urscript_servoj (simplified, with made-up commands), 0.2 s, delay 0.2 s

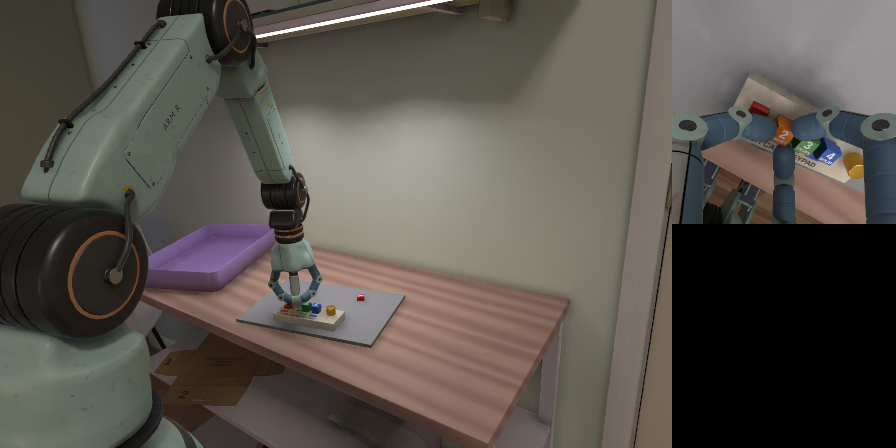R joints -18 38 105 -6 30 101, 447 157 37, 1 -1 -100, 22 -98 1, 16, tips 0 -15 132, 14 8 133, -14 8 132. Torso joints 269. Base. Camera -174 -452 476, 75 59 -29, 60 -80 -7
servoj([-0.3226, 0.6568, 1.8242, -0.1120, 0.5233, 1.7682])
rq_move(226)
set_thumb([0.000, -0.015, 0.132])
set_index([0.014, 0.008, 0.133])
set_middle([-0.014, 0.008, 0.132])
set_torso([0.269])
set_base([0.000, 0.000, 0.0000])

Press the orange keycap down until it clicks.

servoj([-0.3236, 0.6319, 1.8267, -0.1080, 0.5458, 1.7645])
rq_move(236)
set_thumb([0.000, -0.012, 0.133])
set_index([0.012, 0.007, 0.132])
set_middle([-0.012, 0.007, 0.133])
